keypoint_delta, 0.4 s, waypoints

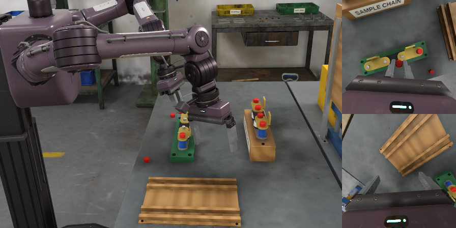R 98 502 905, 17 99 -3, -74 15 66, 110. L 9 547 1252, 30 94 -15, -45 0 -89, 20. Base. Camera 684, -2 41 91, 100 4 0

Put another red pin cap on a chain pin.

R500500500 L510534483509500514493500480 B500500500
